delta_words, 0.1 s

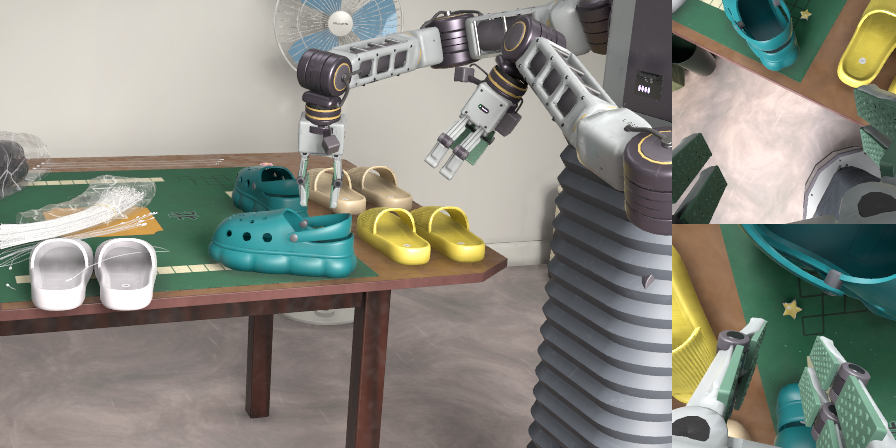R -3 473 1848, 1 98 19, -100 0 6, 41. L 205 358 1641, -45 86 22, 42 -1 91, 112. Camera 585, 2 28 96, 100 -6 0

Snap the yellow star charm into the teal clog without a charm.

R down 25 tipaway 0 L right 0
